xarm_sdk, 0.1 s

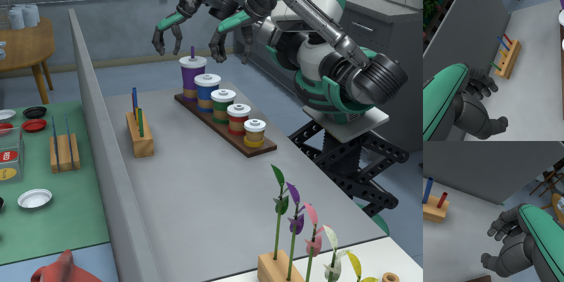R 580 -191 1021, 0 -1 -100, 93 -37 0, 29, tips 15 25 124, 21 69 125, 4 69 125, -12 69 121, -28 71 109. L 499 204 1112, 1 0 -100, -71 70 0, 44, tips 15 -17 124, 21 -76 126, 4 -76 125, -12 -77 122, -28 -79 110. Base. Camera 922 1284 1495, -28 -83 -48, -95 32 0
right.set_servo_cartesian([579.7, -190.9, 1020.6, 179.9, 0.9, 68.2])
right.set_gripper_position(258)
right.move_thumb(14.8, 24.8, 124.1)
right.move_index(21.5, 68.7, 125.1)
right.move_middle(4.3, 69.1, 125.0)
right.move_ring(-12.3, 69.3, 121.3)
right.move_little(-27.6, 71.3, 109.4)
left.set_servo_cartesian([498.5, 203.8, 1112.4, -179.9, 0.5, -134.8])
left.set_gripper_position(389)
left.move_thumb(15.2, -17.3, 124.1)
left.move_index(20.8, -76.2, 125.6)
left.move_middle(3.6, -76.2, 125.4)
left.move_ring(-12.5, -77.1, 121.8)
left.move_little(-27.6, -78.9, 109.6)
base.move(0.0, 0.0, 0.0)

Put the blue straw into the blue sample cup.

right.set_servo_cartesian([624.2, -154.0, 1016.1, 179.4, 0.8, 65.7])
right.move_thumb(14.9, 24.8, 124.1)
right.move_index(21.4, 68.8, 125.1)
right.move_middle(4.4, 69.0, 125.0)
right.move_little(-27.6, 71.4, 109.4)
left.set_servo_cartesian([498.6, 203.8, 1112.3, -179.9, 0.4, -134.8])
left.set_gripper_position(388)
left.move_thumb(15.0, -16.6, 124.2)
left.move_index(20.8, -76.7, 125.6)
left.move_middle(3.6, -76.3, 125.3)
left.move_ring(-12.5, -77.3, 121.8)
left.move_little(-27.6, -79.0, 109.6)
